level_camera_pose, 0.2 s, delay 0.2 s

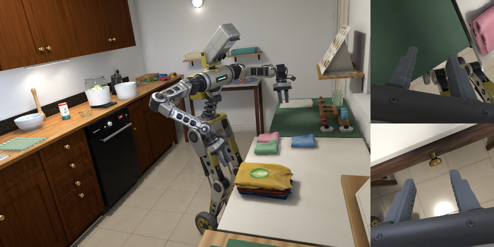R 126 665 1310, 43 87 -25, -50 0 -86, 47. L 572 511 1755, -1 96 -29, -90 -14 -42, 40. Base. Camera 1501, -4 31 95, 99 14 0
R531666577543587475450500414047 L643628689499596471410486458040 B500500500

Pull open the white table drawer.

R533681574552583478461500408049
